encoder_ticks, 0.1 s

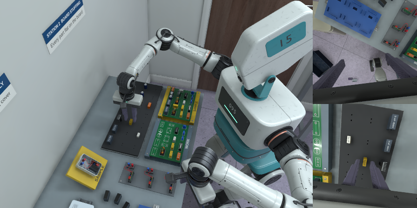R joints 113 43 -115 88 -73 83 -15, 512 -264 40, 0 0 -100, 82 -57 0, 33. L joints 127 48 -102 97 -64 102 -131, 436 251 190, 0 0 -100, 0 -100 0, 128. Torso joints 257. Base. Camera 659 508 1040, -23 -62 -75, -94 34 0
3331,2541,745,3052,1213,2989,1880,33,3488,2594,884,3148,1319,3211,557,128,257,0,0,2048

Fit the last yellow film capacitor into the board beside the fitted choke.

3322,2542,743,3054,1207,2979,1882,33,3488,2593,884,3147,1319,3211,557,128,257,0,0,2048
